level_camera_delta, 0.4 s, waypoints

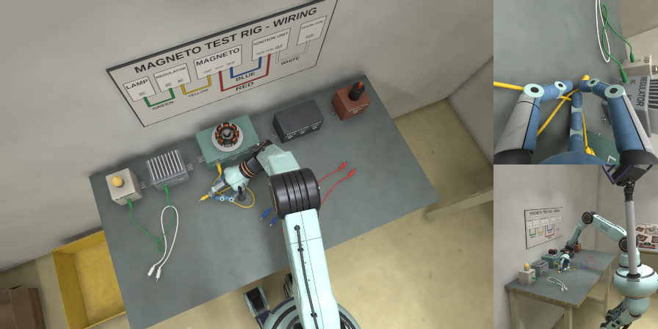R -104 1166 280, -71 59 -39, -67 -41 62, 10, tips 0 -14 144, 11 6 144, -10 8 144. Base. Camera 2003, 1 95 32, 100 -1 0

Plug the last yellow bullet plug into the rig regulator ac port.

R498497497499499500498i500500500m501497499 B500500500
